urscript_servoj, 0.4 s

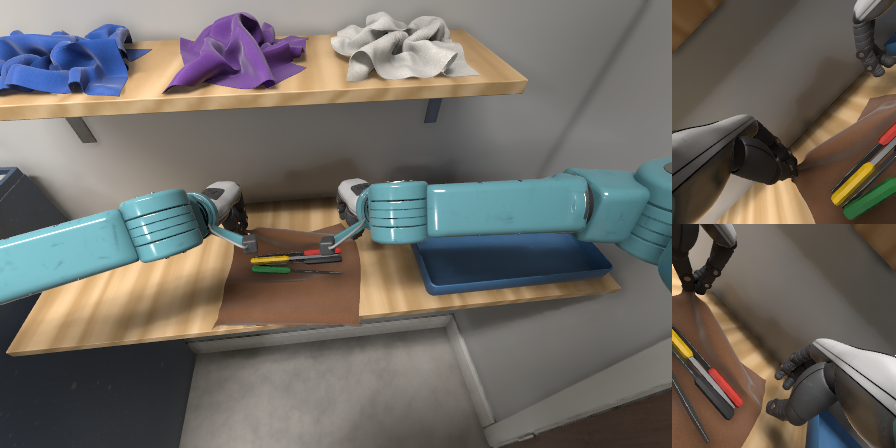R joints 86 33 -93 115 26 -77 83, 545 -81 72, 21 1 -98, 97 12 21, 29, tips 14 25 124, 23 71 127, 4 66 126. L joints 76 40 -81 116 23 -74 74, 560 124 76, 24 -2 -97, -97 10 -24, 0, tips 16 -40 125, 22 -52 126, 4 -47 124. Torso joints 257. Base. Camera 167 -9 490, 67 -8 -74, -12 -99 0
servoj([1.5066, 0.5750, -1.6251, 2.0017, 0.4600, -1.3429, 1.4551]) # right
rq_move(179) # right
set_thumb([0.014, 0.025, 0.124]) # right
set_index([0.023, 0.071, 0.127]) # right
set_middle([0.004, 0.066, 0.126]) # right
servoj([1.3338, 0.7037, -1.4122, 2.0223, 0.4049, -1.2996, 1.2904]) # left
rq_move(255) # left
set_thumb([0.016, -0.040, 0.125]) # left
set_index([0.022, -0.052, 0.126]) # left
set_middle([0.004, -0.047, 0.124]) # left
set_torso([0.257])
set_base([0.000, 0.000, 0.0000])

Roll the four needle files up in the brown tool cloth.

servoj([1.5663, 0.6406, -1.6674, 1.9158, 0.6315, -1.0078, 1.1574]) # right
rq_move(146) # right
set_thumb([0.014, 0.018, 0.124]) # right
set_index([0.022, 0.075, 0.125]) # right
set_middle([0.004, 0.074, 0.126]) # right
servoj([1.3326, 0.7030, -1.4130, 2.0208, 0.4035, -1.2987, 1.2909]) # left
set_thumb([0.018, -0.070, 0.112]) # left
set_index([0.019, -0.032, 0.117]) # left
set_middle([0.005, -0.041, 0.120]) # left
set_base([0.000, 0.000, 0.0001])
